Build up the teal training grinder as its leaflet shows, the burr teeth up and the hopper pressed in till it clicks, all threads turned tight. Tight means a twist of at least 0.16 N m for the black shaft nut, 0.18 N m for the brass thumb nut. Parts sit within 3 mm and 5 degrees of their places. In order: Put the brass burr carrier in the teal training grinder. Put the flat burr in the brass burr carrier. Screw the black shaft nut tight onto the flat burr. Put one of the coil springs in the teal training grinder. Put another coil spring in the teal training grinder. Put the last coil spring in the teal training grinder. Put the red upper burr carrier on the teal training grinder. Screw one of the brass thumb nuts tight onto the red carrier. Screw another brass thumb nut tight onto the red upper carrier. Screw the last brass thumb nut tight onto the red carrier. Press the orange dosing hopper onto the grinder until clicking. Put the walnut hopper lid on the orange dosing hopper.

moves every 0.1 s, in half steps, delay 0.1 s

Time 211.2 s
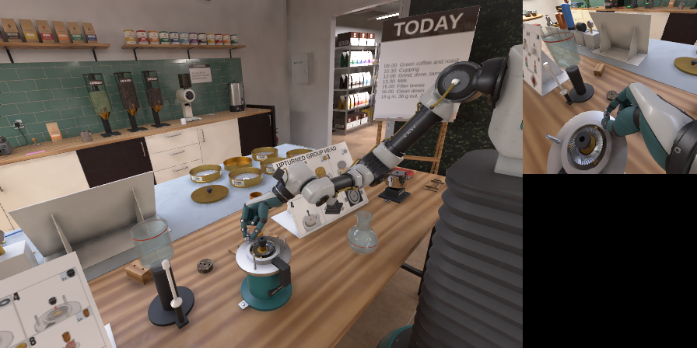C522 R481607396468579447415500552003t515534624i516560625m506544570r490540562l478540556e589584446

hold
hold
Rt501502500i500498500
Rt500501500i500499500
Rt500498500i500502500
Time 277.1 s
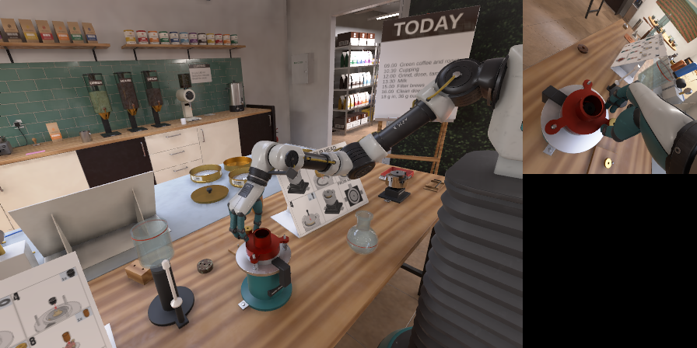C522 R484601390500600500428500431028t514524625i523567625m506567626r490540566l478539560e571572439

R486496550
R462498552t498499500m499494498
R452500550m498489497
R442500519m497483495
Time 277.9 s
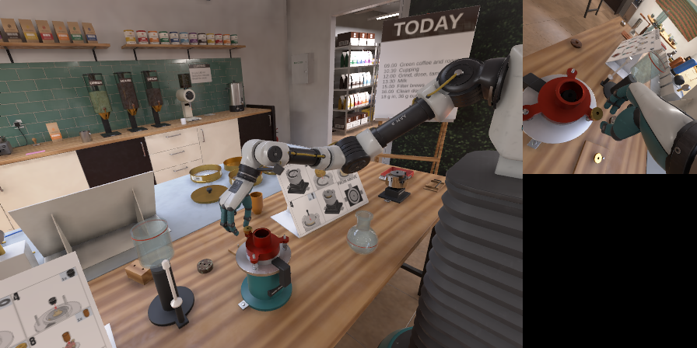C522 R475602397501600499428500431024t515527624i523567625m505563623r490540566l478539560e566567437

R548492456i500501501
R544494480t513502502
R534494506t518506502m500501500
R509496529t510506500
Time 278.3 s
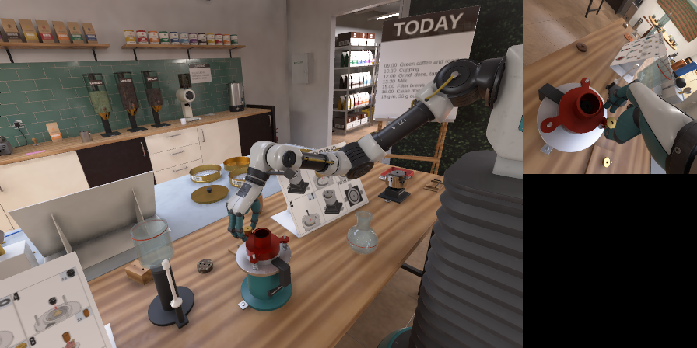C522 R483601391500600500428500431029t513524625i523569626m506567625r490540566l478539560e571571440

R487498529t502501499
R484498520t499499500
R492498510m500499500
hold
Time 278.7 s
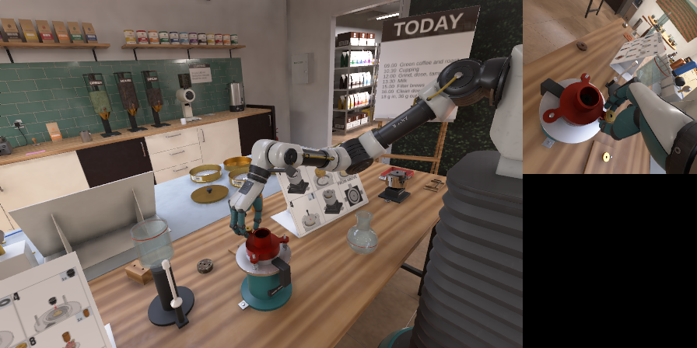C522 R481601395500600500428500431026t516527624i523567626m506568625r490540566l478539560e570569443

hold
hold
hold
R503494499t500507500i500493500m500494500
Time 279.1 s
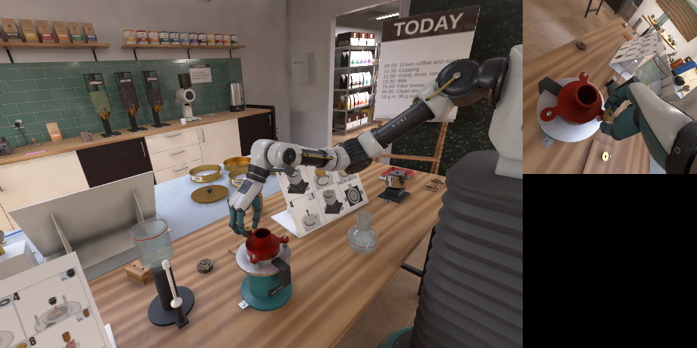C522 R481601395500600500428500431027t515526625i523567626m506567625r490540566l478539560e570569443

Rt500511500m500489500
R503494499502502501500t500506500i500493500m500498500
R503496499502504501500t500501499i500497499m500498499
R504496499500516500500t501514495i499492497m499492496r500500499l501500499
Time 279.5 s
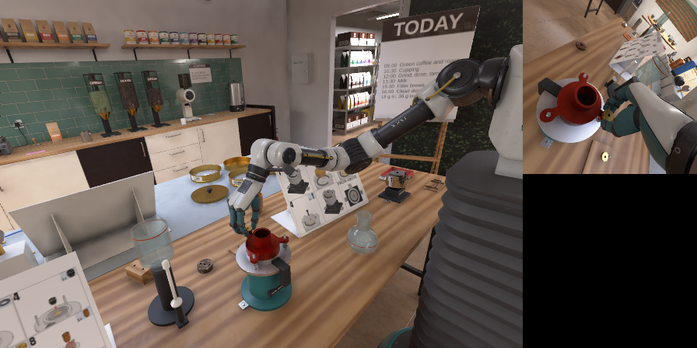C522 R481601395500600500427500431019t515530625i524563626m507565627r490540566l478539560e570569442

R503496499500528500500t502525490i498487495m499486494r500500497l501500497
R502494501499536502500
R502494501499540502500i498488496r500500497
R502494501502540501500t504525491i498488496m500486494r500500497l501500498
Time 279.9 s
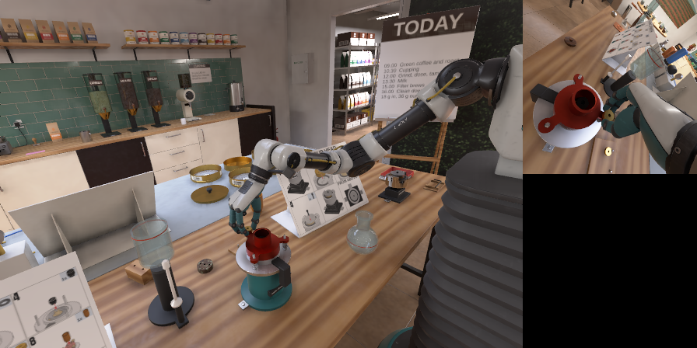C522 R481601395500600500417500444016t514532624i524561625m506564626r490540563l479540557e572572441

R502494501502540501500t506528489i497487495m499484493l501500498
R501494503502540501500t508531487i497486495m499481492r500500497l500500498
R501494503500538500500t510533486m498480491r500500497l500500498
R504496501500498500500l500500498
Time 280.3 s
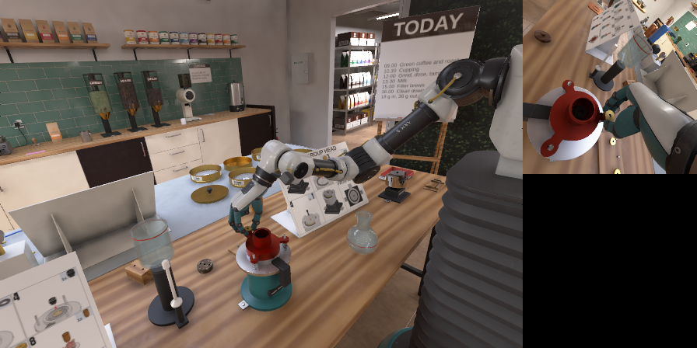C522 R481601394500600500404500473015t509533624i524558625m507566626r490540560l479540555e574576434

Rt514533485r500501497l500501498
hold
hold
Rt513532485i497487494m499479490r499501499l500501499
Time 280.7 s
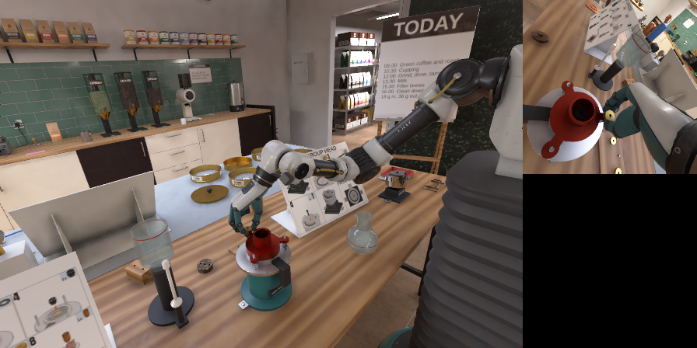C522 R481601394500600499405499468014t510533624i524558625m506566626r490541557l479540552e574575436

R503496499500500500500
hold
Rt513532485r500502499l500501499
hold
hold
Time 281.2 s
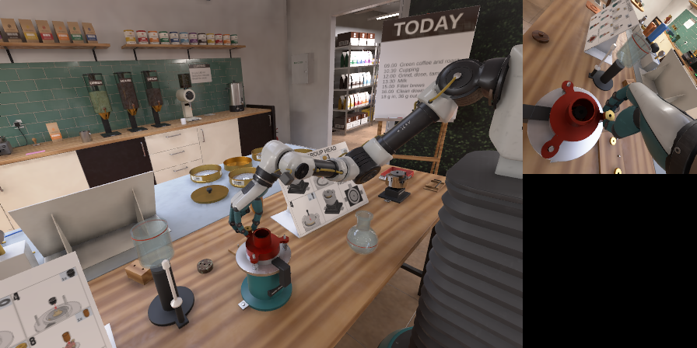C522 R481601394500600499405499468015t512533624i523559625m508565626r490543556l478542551e574575436

Rt507517495i499493498m498489496r500499500
Rt499500500i500500501m500499500l500499501
R504496501t499498500i500502500m500502500
Rt500496500i500504500m501504500
Rt502492499i500509499m500507499r500499502l501500501
R502496501t503493500i500510500m499506499r500499504l501498503
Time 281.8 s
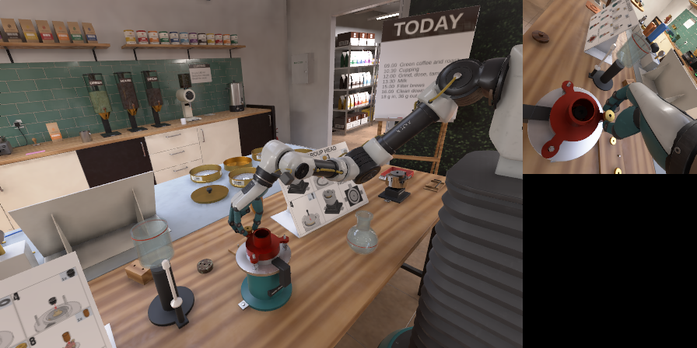C522 R481601394500600499405500468021t511529624i524562625m508569626r490542556l478541552e574575436

Rt503496500m498501499l501499503
Ri500502501m498497500r500499506l501498505
Ri500499500
Rr500500504l500499504
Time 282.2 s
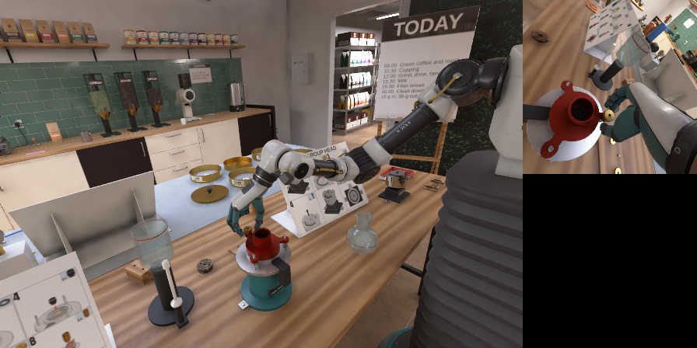C522 R481601394500600499405500468032t514524624i524570626m506571625r490540562l479539556e574575436

R503484499r500500502l500500502
R504460499r500500502l500500502
R496450516499498502500r500500502
R482462543499494502500
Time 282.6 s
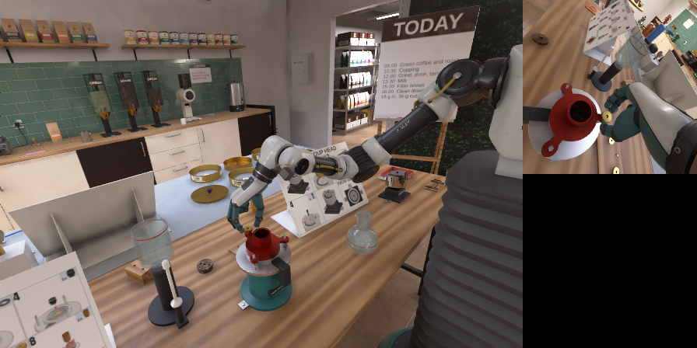C522 R481597394500600499405499468031t515524624i524569625m506569626r490540565l478539559e573575436

R475490568499488502500
R479518582500482500500
R484544579502482501500
R487562570502488501500
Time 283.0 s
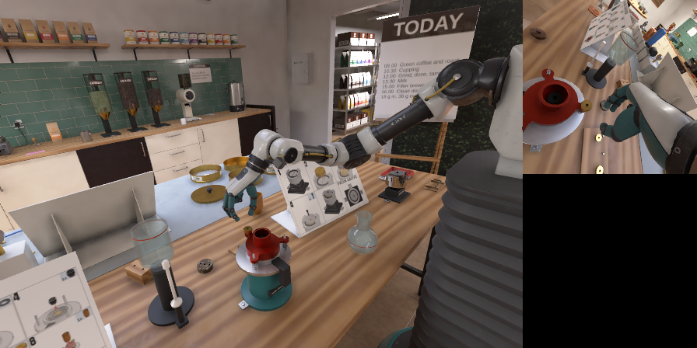C522 R476597408499600499409499459031t515524624i524569625m506569626r490540566l478539560e571567448

R488574557501492498500
R488578551501494498500
R488578545500494500500
R490570539
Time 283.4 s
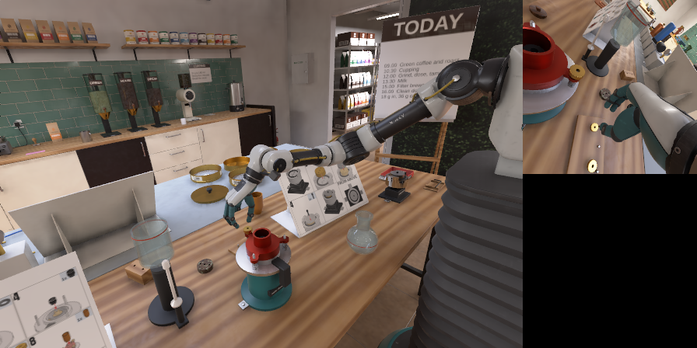C522 R473615422500600500412500453031t515524624i524569625m506569626r490540566l478539560e572566452

R492556529
R497544514
R501526504502498501500
R504514499
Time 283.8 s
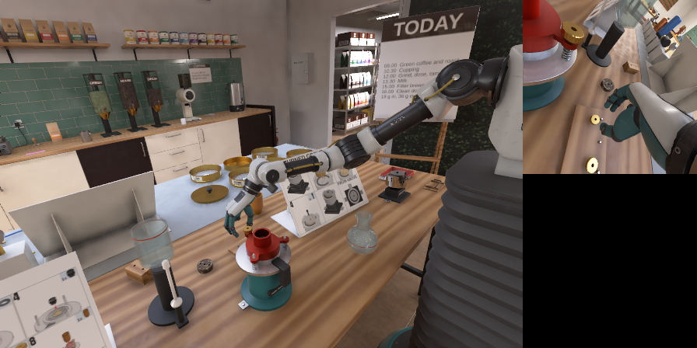C522 R471625426500600500412500453031t515524624i524569625m506569626r490540566l478539560e571567449

R503504499
hold
R502498501
hold
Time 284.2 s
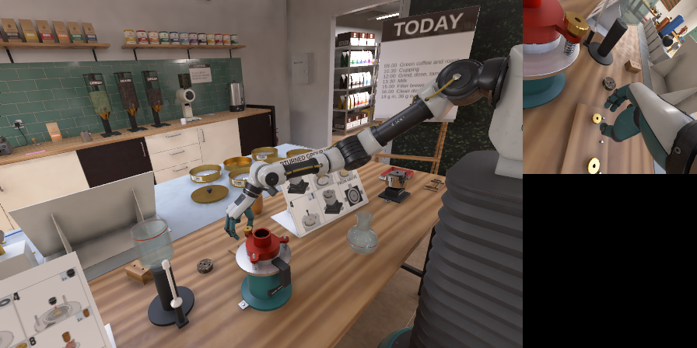C522 R471627426500600500412500452031t515524624i524569625m506569626r490540566l478539560e571568447

R503496499
hold
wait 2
R503514499
R503534499
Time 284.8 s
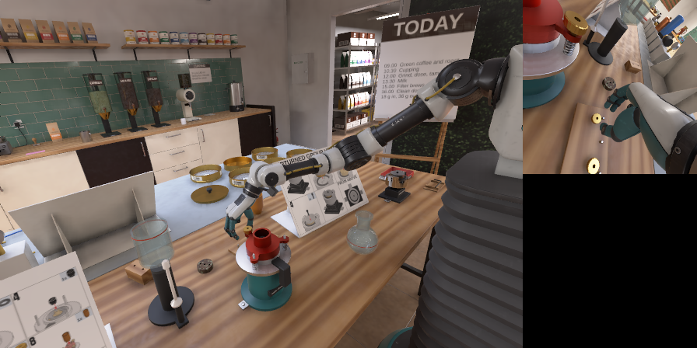C522 R471627426500600500412500452031t515524624i524569625m506569626r490540566l478539560e571568447

R503544497
R501540496499500502500
R501532498
R503522499
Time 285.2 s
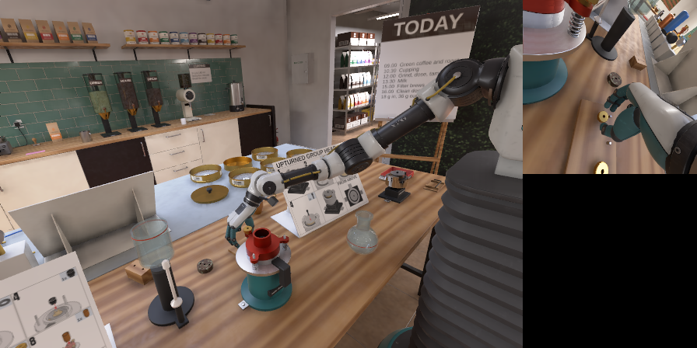C522 R471636426500600500412500452031t515524624i524569625m506569626r490540566l478539560e570569442

R504512499
R504504499
hold
hold
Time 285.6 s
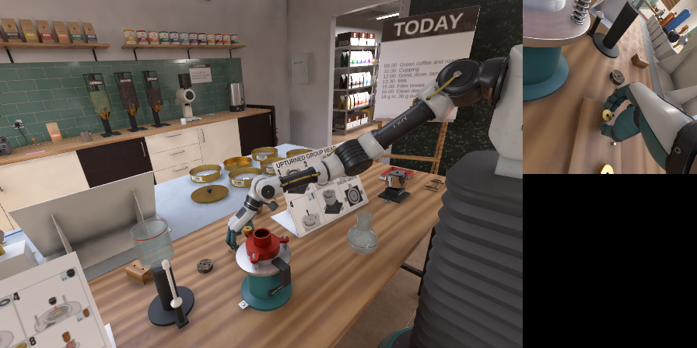C522 R471639426500600500412500452031t515524624i524569625m506569626r490540566l478539560e569569439

hold
hold
hold
R505494498
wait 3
Rt500504500i500496500m500494499
hold
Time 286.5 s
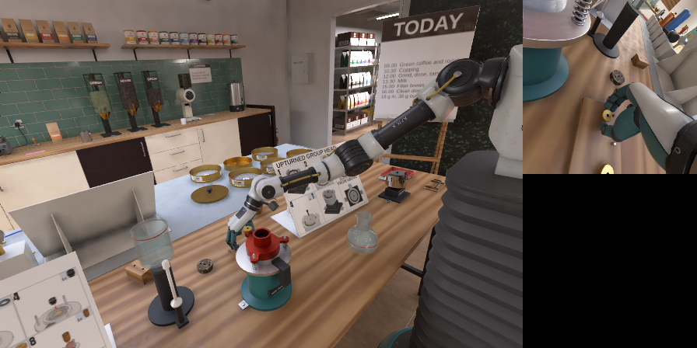C522 R471639425500600500412500452031t515524624i524569625m506569626r490540566l478539560e569569439

Ri500495500m500495500
Rt500504500i500495500m500496500
Ri500495500m500496500
Rt500499500i500495500m500495500
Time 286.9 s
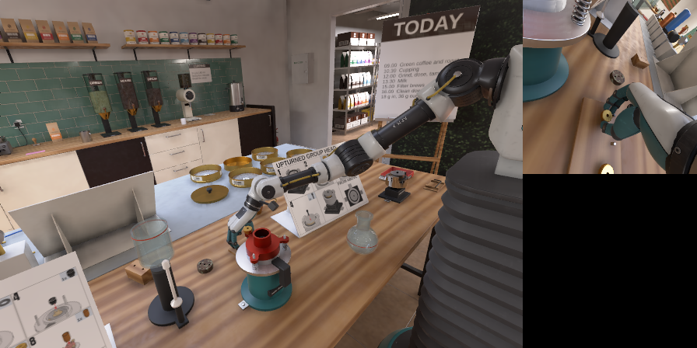C522 R471639425500600500412500452021t515528624i524563625m506563625r490540566l478539560e569569439

Rt501503499i499499499m500499499
Rt501508498i499498499m500498499r500500498l500501498
Rt502514497i499498499m500497498r500500497l501500497
Rt501512497i499496498l501501497
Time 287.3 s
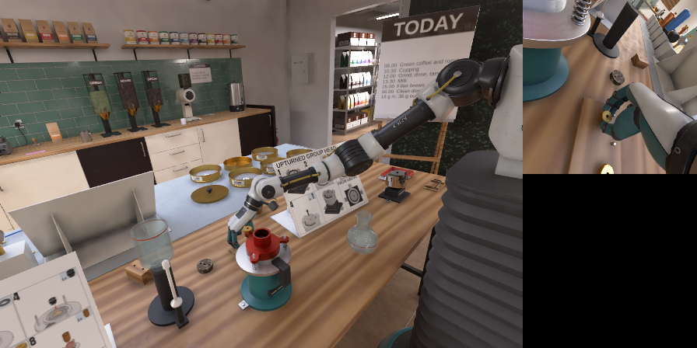C522 R471639425500600500412500452020t515528624i524562625m506562625r490540566l478539559e569569439

R504482499i499494498m500495498r500500497l501501497
R504458499i499493498m500494498r500500497
R503430491500504500500l500500498
R503412475500510500500r500500497l500500498
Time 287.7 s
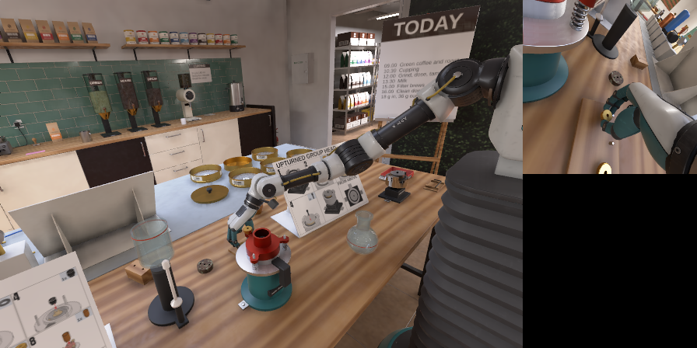C522 R471636426500600500412500452018t515530624i524563625m506562625r490540562l479540555e570570441

R499402461500514500500
R498398452500518500500r500501497l500501498
R500400449498518499500
R500402447498518499500
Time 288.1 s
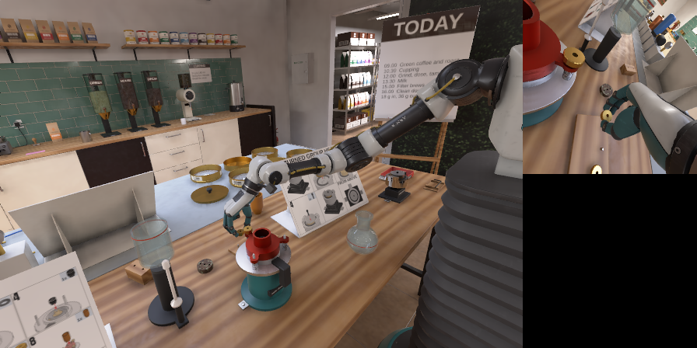C522 R471618419500600500408500460018t515529624i524562625m506562625r490540559l479540553e571569446

R502404443500518500500i499495499r500501498l500501498
R504408437500518500500
R509416429501516498500
R514426420501514498500t500511497i499494498r499501499
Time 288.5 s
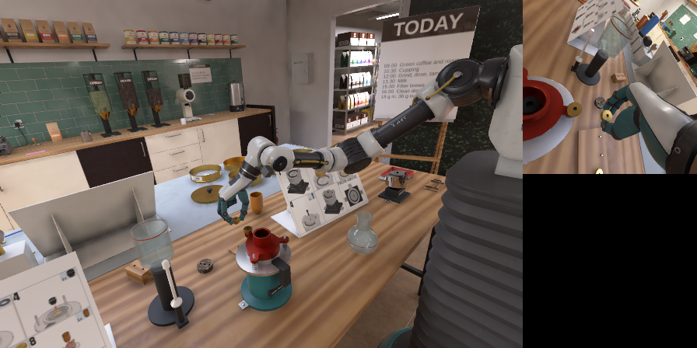C522 R470599407499600500404499473018t515529624i524562626m506562625r490542557l478542551e569568440

R522442410500512500500
R529458402500514500500
R538476401500516500500
R548494405500520500500
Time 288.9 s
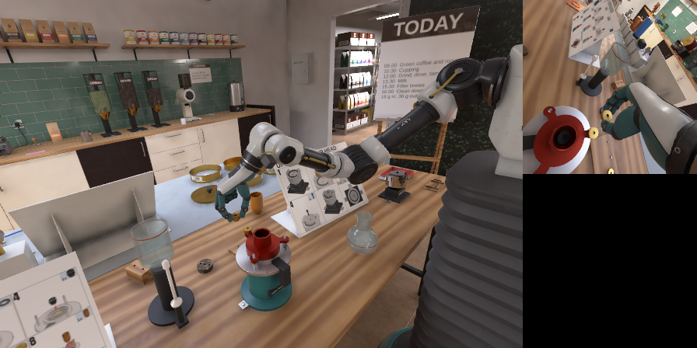C522 R475586387500600499401500484018t514529624i524562625m506562625r490542556l478542551e568571417

R552510417500524500500
R550520429500524500500
R539528451503518499500
R522532476
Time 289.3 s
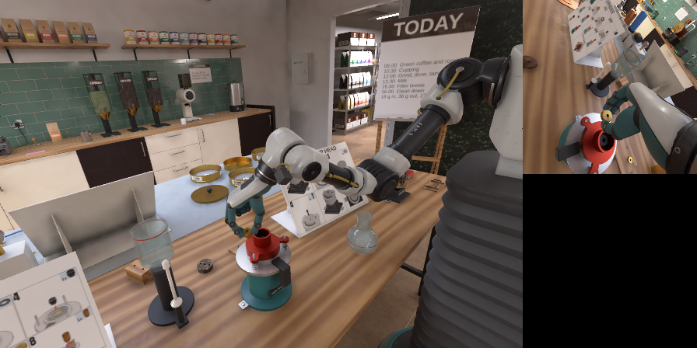C522 R485589371500600499400500500018t514529624i524562625m506562625r490542556l478542551e575576401

R507528494500502500500
R502518501
R502508501
R504500499500500500500
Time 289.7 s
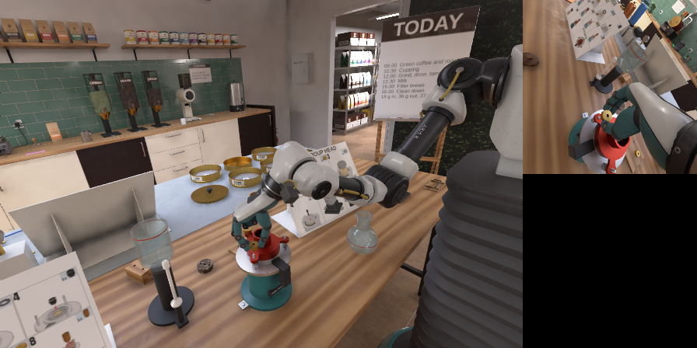C522 R486595369500600500400500502018t514529624i524562625m506562625r490542556l478542551e577578401

hold
hold
R503496499
hold
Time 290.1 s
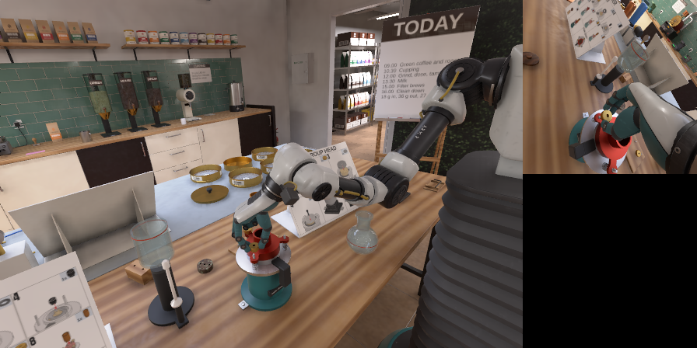C522 R486595369500600500400500502018t514529624i524562625m506562625r490542556l478542551e577578401

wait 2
R503498499
R501502498
R498506499
R498506499
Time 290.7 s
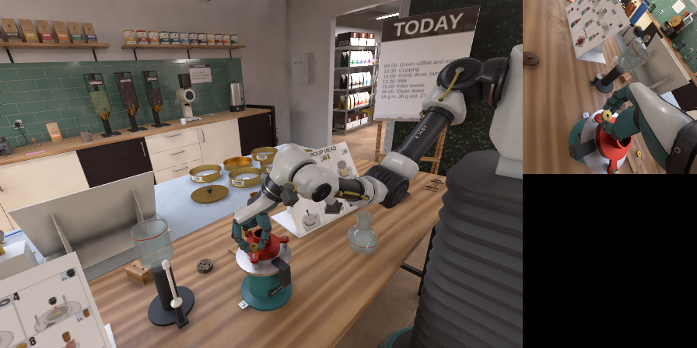C522 R486596369500600500400500502018t514529624i524562625m506562625r490542556l478542551e577578401

R502506501
R504506499
R504506499
R503506499
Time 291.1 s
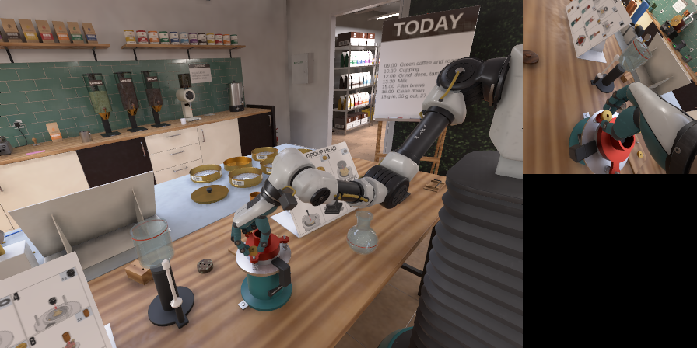C522 R485598369500600500400500502018t514529624i524562625m506562625r490542556l478542551e577578401

R503508499
R503508499
R502504501
Rt502511498r500501500
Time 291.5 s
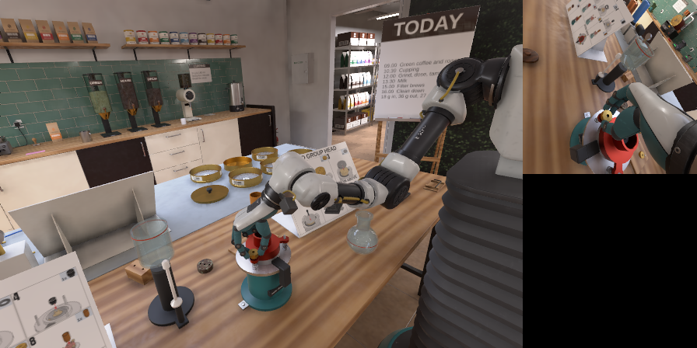C522 R485600369500600500400500502018t514529624i524562625m506562625r490542556l478542551e578579401

R503496499
hold
hold
hold
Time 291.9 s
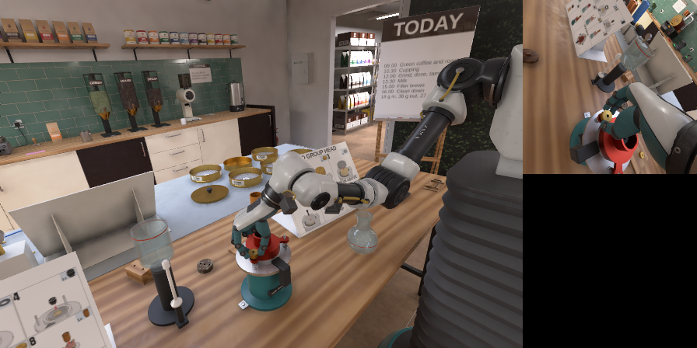C522 R485600369500600500400500502018t514529624i524562625m506562625r490543556l478542551e578579401

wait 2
R506498500t501507498i500497499m500497498
R507498498t500501500i500499500m500499500
R508498484t500498500i500502500m500501500
R509498469t500495500i499503500m500503500
R523498466
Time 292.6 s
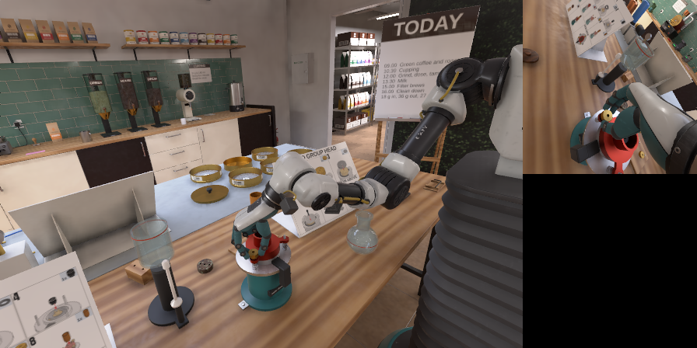C522 R485600368500600500400500503020t514529624i524563625m506564626r490543556l478542551e578579401

R536498477t500498500
R533496510i500501500
R519496541m499494498
R509498563m499489497
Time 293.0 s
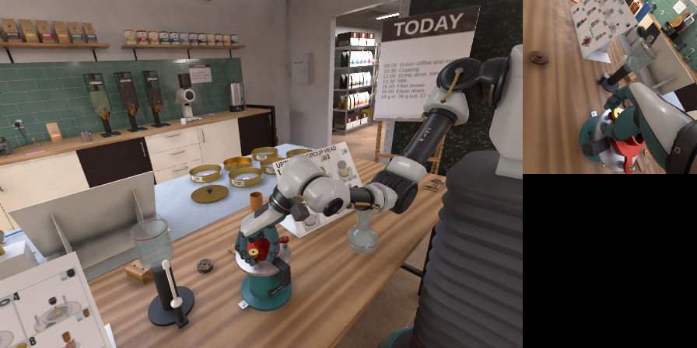C522 R490600363500600499400500502030t514525624i523565625m507575627r490543556l478542551e581581398

R502500571m497483495
R473500556m497477494
R447500528i496487498m499485495
R451494482i498492498m500501500r500499501l500500501
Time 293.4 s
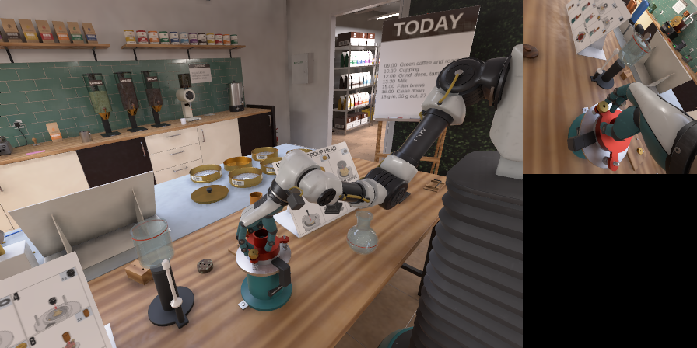C522 R488601374500600500400500502027t514525624i525572626m506564624r490543556l478542551e579582408

R478496449i500499500m500507502r500498502l500498502
R496498435i500502500m500508503r500498504l501498503
R508496437t505502500m500504502r500500504l501498503
R538496454t513507500r500500503
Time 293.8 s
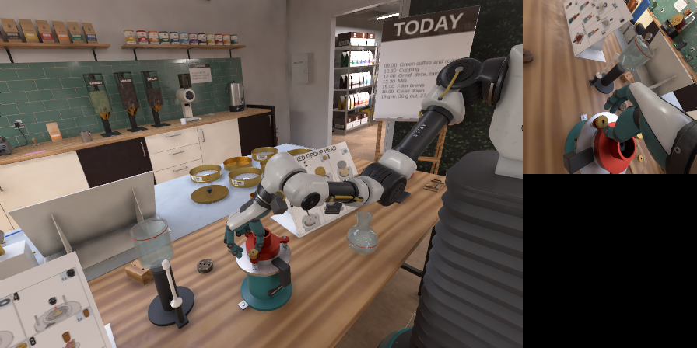C522 R482601367501600500400501502035t503517624i523566625m506567625r490541559l478540553e576576397

R562496482t512512499l500500502
R554498522t503504500r500499503l500500503
R527494548t499501501r500499503l500500504
R509498567t498499500l500500502
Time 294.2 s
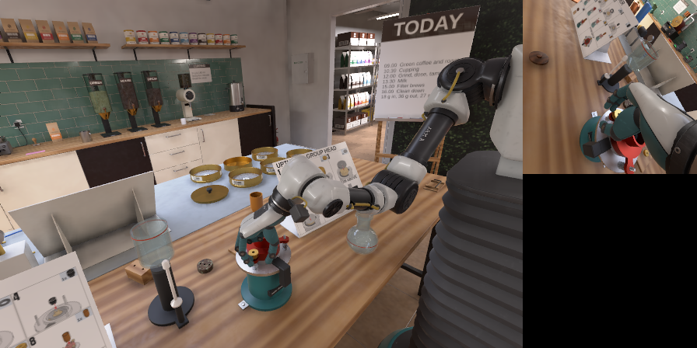C522 R490600363499600499400500501029t517527624i523567625m509575627r490541562l478540556e582581400

R502500571t498499500m497487496r500500502l501500501
R474500554m497481495
R446500525i496487499m499490497
R450494480i499493499m500499500
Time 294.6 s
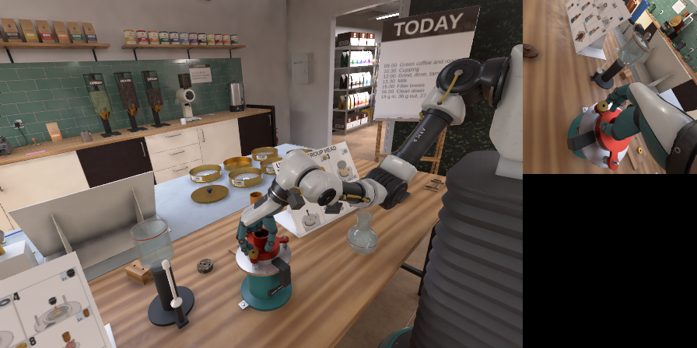C522 R486601375500600499400500502026t515526624i524569625m506565624r490541565l479539558e577580407

R476496449i500499500m501503501l500500501
R496498437m501504501r500500501
R507496439t505502500
R538496454t514507501
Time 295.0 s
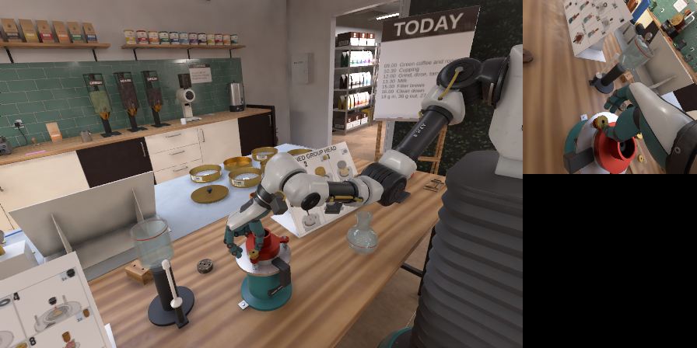C522 R481601369501600501400501502031t503520624i523566625m506566625r490541565l479539559e575576400

R563496480t514513499
R553500519t504504499
R526496546t499500499
R510498565t497498500
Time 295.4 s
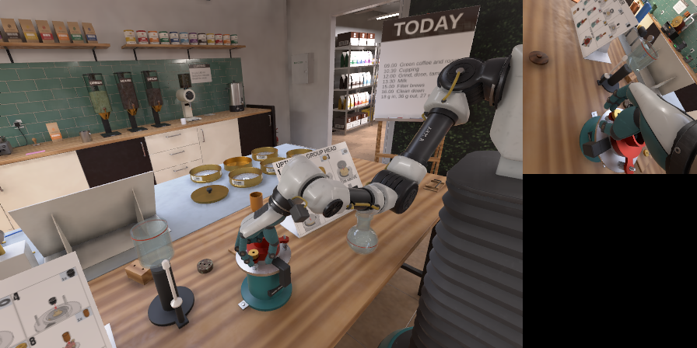C522 R490600363500600499400500502027t518528624i523567625m508573626r490541566l479539559e581581398

R501500573m497488498
R474500554m497482497
R446500525i496487499m498489498
R450494480m499499500
